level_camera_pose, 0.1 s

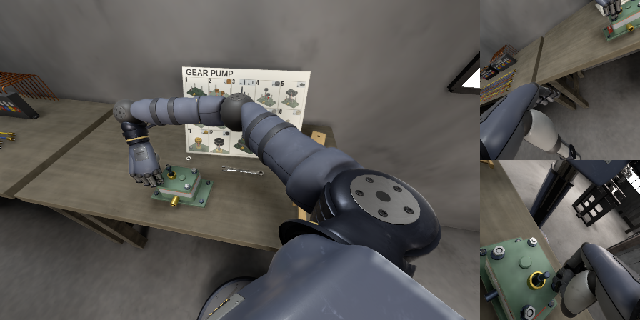R -263 457 319, 0 100 0, 33 0 -94, 0, tips 21 44 80, 17 47 124, 6 43 74, -10 40 66, -22 38 59. L -531 323 -86, 0 100 0, 21 0 -98, 96, tips 15 12 123, 21 -106 124, 4 -106 125, -13 -107 122, -28 -104 102. Base. Head -42 48. Camera 1418, 0 74 67, 100 0 0
R434614330500600500533500406000t500500500i500500500m500500500r500500500l500500500 L367581228500600500521500402096t500500500i500500500m500500500r500500500l500500500 B500500500 E500500

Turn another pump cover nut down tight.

R430614327500600500533500406000i499504501 L366581228500600500521500402096
